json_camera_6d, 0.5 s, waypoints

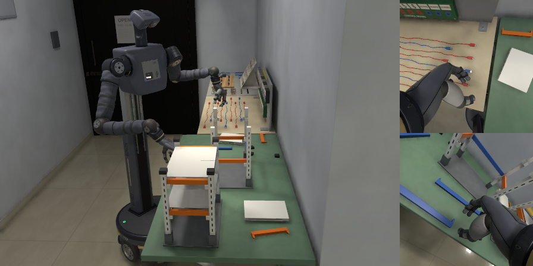R -143 145 1887, 2 95 30, 100 -1 -1, 40, tips 15 19 124, 24 74 125, 7 74 125, -10 40 66, -21 39 60. L 130 -206 2508, -28 95 -16, -74 -31 -59, 40, tips 15 -19 125, 24 -74 126, 6 -75 125, -10 -40 66, -22 -39 60. Base. Camera 903, -4 -93 -36
{"right": {"position": [-0.143, 0.145, 1.887], "rotation": [0.006, -0.298, 0.955, 1.000, -0.014, -0.011], "gripper": 0.040, "thumb": [0.015, 0.019, 0.124], "index": [0.024, 0.074, 0.125], "middle": [0.007, 0.074, 0.125], "ring": [-0.010, 0.040, 0.066], "little": [-0.021, 0.039, 0.060]}, "left": {"position": [0.130, -0.206, 2.508], "rotation": [0.610, 0.046, -0.791, -0.744, -0.313, -0.591], "gripper": 0.040, "thumb": [0.015, -0.019, 0.125], "index": [0.024, -0.074, 0.126], "middle": [0.006, -0.075, 0.125], "ring": [-0.010, -0.040, 0.066], "little": [-0.022, -0.039, 0.060]}, "base": [0.000, 0.000, 0.000]}

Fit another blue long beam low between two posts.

{"right": {"position": [-0.024, 0.186, 1.904], "rotation": [-0.012, -0.358, 0.934, 0.999, -0.034, 0.000], "gripper": 0.040, "thumb": [0.015, 0.018, 0.125], "index": [0.024, 0.074, 0.125], "middle": [0.007, 0.074, 0.125], "ring": [-0.010, 0.040, 0.066], "little": [-0.021, 0.039, 0.060]}, "left": {"position": [0.129, -0.206, 2.509], "rotation": [0.610, 0.046, -0.791, -0.743, -0.314, -0.591], "gripper": 0.040, "thumb": [0.015, -0.019, 0.124], "index": [0.024, -0.074, 0.126], "middle": [0.006, -0.075, 0.125], "ring": [-0.010, -0.040, 0.066], "little": [-0.021, -0.039, 0.060]}, "base": [0.000, 0.000, 0.000]}
